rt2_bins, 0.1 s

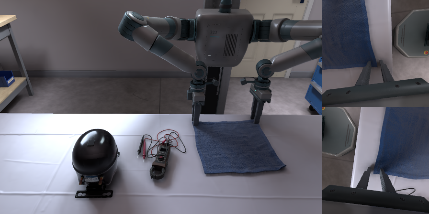R 512 -149 15, 10 1 -99, 99 12 11, 34. L 474 145 15, 10 1 -99, -99 -12 -11, 32. Camera 1460 -239 733, -83 -7 -56, -8 100 0

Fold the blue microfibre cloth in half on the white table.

0 131 128 128 128 124 128 206 131 129 127 129 125 128 206
